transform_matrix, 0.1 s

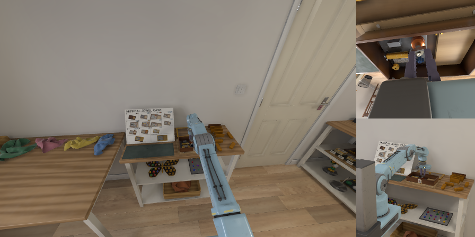R 791 -9 867, 5 0 -100, 8 -100 0, 17. Base. Camera 30 176 1535, 85 -8 -52, -10 -100 0
matrix: 0.995 0.083 0.051 0.791 0.083 -0.997 0.003 -0.009 0.051 0.001 -0.999 0.867; gripper: 0.017
base: 0.000 0.000 0.000

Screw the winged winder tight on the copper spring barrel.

matrix: 0.849 0.526 0.057 0.788 0.527 -0.850 0.001 -0.009 0.049 0.029 -0.998 0.868
